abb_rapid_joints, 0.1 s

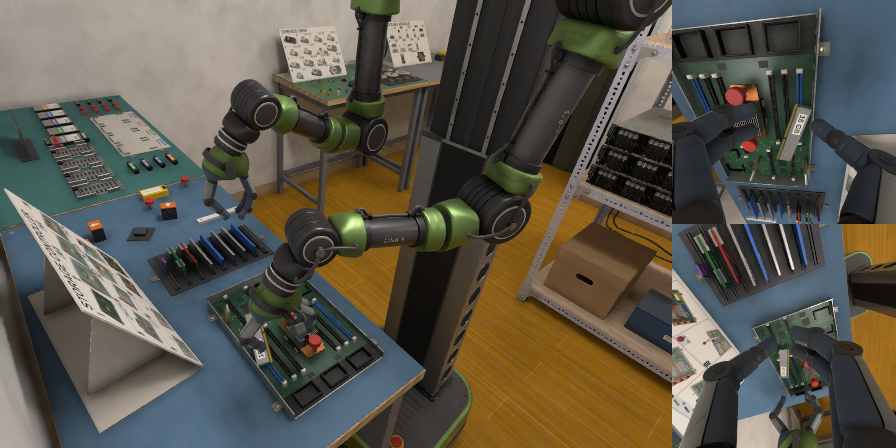R joints 0 -9 127 -12 -83 -162, 439 -243 212, -5 2 -100, -94 34 5, 13, tips 0 -16 145, 12 15 147, -12 15 147. L joints -26 7 89 -4 -62 -167, 513 11 89, -11 -3 -99, 96 -25 -10, 55, tips 0 37 136, 12 -36 137, -12 -35 136. Torso joints 786. Base. Camera 829 411 702, -61 -55 -57, -71 71 7
T_ROB_R: MoveAbsJ [0.1,-8.6,126.8,-12.0,-82.8,-162.5], vmax, fine, tool0;
T_ROB_R: g_MoveTo 13.2;
T_ROB_R: Set_thumb [0.0,-15.8,145.3];
T_ROB_R: Set_index [11.5,14.5,147.0];
T_ROB_R: Set_middle [-11.5,14.6,146.7];
T_ROB_L: MoveAbsJ [-25.5,7.3,88.6,-4.2,-61.6,-166.8], vmax, fine, tool0;
T_ROB_L: g_MoveTo 55.5;
T_ROB_L: Set_thumb [0.0,37.4,136.3];
T_ROB_L: Set_index [11.5,-35.7,137.1];
T_ROB_L: Set_middle [-11.5,-34.7,136.0];
Set_torso [785.9];
Set_base [0.0,0.0,0.0];

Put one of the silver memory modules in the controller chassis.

T_ROB_R: g_MoveTo 12.9;
T_ROB_R: Set_thumb [0.0,-15.2,145.3];
T_ROB_R: Set_index [11.5,14.3,147.1];
T_ROB_R: Set_middle [-11.5,14.4,146.8];
T_ROB_L: MoveAbsJ [-27.9,9.4,85.4,-4.0,-62.0,-166.4], vmax, fine, tool0;
T_ROB_L: g_MoveTo 40.3;
T_ROB_L: Set_thumb [0.0,31.4,132.0];
T_ROB_L: Set_index [11.5,-29.8,132.8];
T_ROB_L: Set_middle [-11.5,-29.9,131.7];
Set_base [-0.1,0.0,0.0];
